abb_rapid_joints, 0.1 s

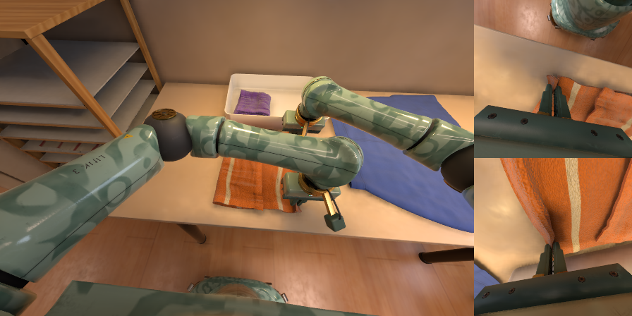R joints 87 32 -79 89 91 -96 86, 627 -152 21, 27 3 -96, -1 100 3, 4. L joints 90 -12 -92 88 109 -111 139, 390 -139 21, 3 1 -100, -4 100 1, 5. Torso joints 181. Base. Head 5 55. Camera 213 6 461, 57 5 -82, 9 -100 0
T_ROB_R: MoveAbsJ [86.9,31.8,-79.2,89.4,90.6,-95.9,85.6], vmax, fine, tool0;
T_ROB_R: g_MoveTo 4.2;
T_ROB_L: MoveAbsJ [90.3,-12.1,-92.3,88.1,108.9,-111.4,138.7], vmax, fine, tool0;
T_ROB_L: g_MoveTo 5.4;
Set_torso [181.3];
Set_base [0.0,0.0,0.0];
Set_head [5.1,55.1];

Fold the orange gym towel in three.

T_ROB_R: MoveAbsJ [89.6,29.9,-80.1,88.9,93.5,-100.1,88.4], vmax, fine, tool0;
T_ROB_R: g_MoveTo 0.0;
T_ROB_L: MoveAbsJ [91.5,-9.5,-90.7,91.9,109.4,-110.7,139.2], vmax, fine, tool0;
T_ROB_L: g_MoveTo 6.9;
